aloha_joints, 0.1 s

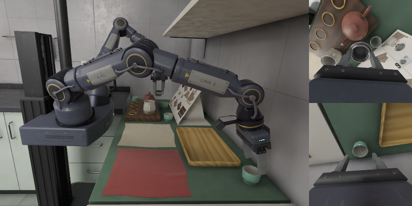R joints 17 63 1 37 -18 59 -10, 706 -404 73, 27 -1 -96, 5 100 0, 72. L joints 21 22 17 104 -32 57 -40, 438 291 143, 1 0 -100, 80 60 1, 57. Torso joints 506. Base. Camera 375 -870 386, 3 96 -27, 100 -2 4
[0.362, 0.384, 0.296, 1.818, -0.555, 0.988, -0.694, 0.52, 0.299, 1.100, 0.016, 0.646, -0.310, 1.032, -0.181, 0.66, 0.506, 0.000, 0.000, 0.000]

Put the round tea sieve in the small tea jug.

[0.249, 0.340, 0.326, 1.930, -0.551, 0.980, -0.532, 0.43, 0.299, 1.100, 0.017, 0.646, -0.310, 1.032, -0.181, 0.66, 0.506, 0.000, 0.000, 0.000]
